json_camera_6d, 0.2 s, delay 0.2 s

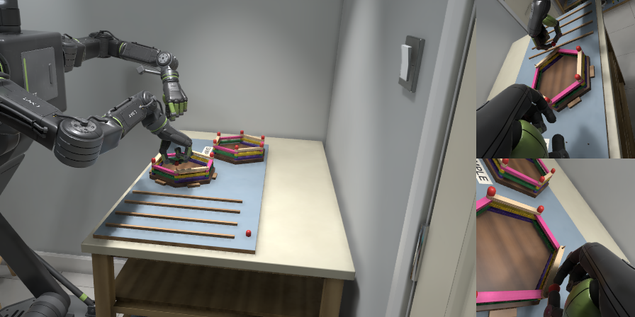R -183 21 1329, -5 94 34, 91 -10 40, 2, tips 18 34 106, 18 57 109, 7 44 67, -10 42 60, -22 41 54. L -243 -135 1584, -6 94 33, -40 -33 86, 8, tips 18 -31 106, 18 -64 108, 6 -43 74, -10 -40 66, -21 -39 59. Base. Camera 557, 5 -94 -34
{"right": {"position": [-0.183, 0.021, 1.329], "rotation": [-0.407, -0.326, 0.853, 0.912, -0.096, 0.399], "gripper": 0.002, "thumb": [0.018, 0.034, 0.106], "index": [0.018, 0.057, 0.109], "middle": [0.007, 0.044, 0.067], "ring": [-0.010, 0.042, 0.060], "little": [-0.022, 0.041, 0.054]}, "left": {"position": [-0.243, -0.135, 1.584], "rotation": [-0.915, 0.082, -0.394, -0.398, -0.327, 0.857], "gripper": 0.008, "thumb": [0.018, -0.031, 0.106], "index": [0.018, -0.064, 0.108], "middle": [0.006, -0.043, 0.074], "ring": [-0.010, -0.040, 0.066], "little": [-0.021, -0.039, 0.059]}, "base": [0.000, 0.000, 0.000]}

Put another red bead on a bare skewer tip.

{"right": {"position": [-0.183, 0.025, 1.329], "rotation": [-0.409, -0.303, 0.861, 0.911, -0.087, 0.402], "gripper": 0.000, "thumb": [0.018, 0.036, 0.105], "index": [0.019, 0.053, 0.107], "middle": [0.006, 0.044, 0.067], "ring": [-0.010, 0.042, 0.061], "little": [-0.021, 0.041, 0.054]}, "left": {"position": [-0.243, -0.135, 1.584], "rotation": [-0.915, 0.082, -0.394, -0.398, -0.327, 0.857], "gripper": 0.008, "thumb": [0.018, -0.030, 0.106], "index": [0.017, -0.064, 0.108], "middle": [0.006, -0.043, 0.074], "ring": [-0.010, -0.040, 0.066], "little": [-0.021, -0.039, 0.059]}, "base": [0.000, 0.000, 0.000]}
